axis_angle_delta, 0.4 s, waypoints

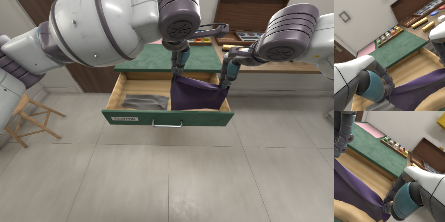R 668 -231 891, 0 1 -100, 100 0 0, 0, tips 22 45 153, 29 61 154, 4 58 153. L 666 -36 936, -1 0 -100, -100 0 1, 0, tips 22 -66 147, 33 -72 154, 6 -69 151. Base. Camera 253 1 1224, 62 1 -79, 2 -100 0

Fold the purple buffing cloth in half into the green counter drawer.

right position: 0.0 0.0 0.0; rotation: -0.12 0.79 -0.60 0.5; thumb: 0.5 3.7 -1.7; index: -0.1 -2.5 -1.3; middle: 0.3 -1.0 -0.6
left position: 0.0 0.0 0.0; rotation: -0.91 -0.42 -0.05 0.5; thumb: 0.4 -1.9 -1.1; index: -0.3 2.2 -1.0; middle: 0.0 0.3 -0.2
base: 0.1 0.0 0.0
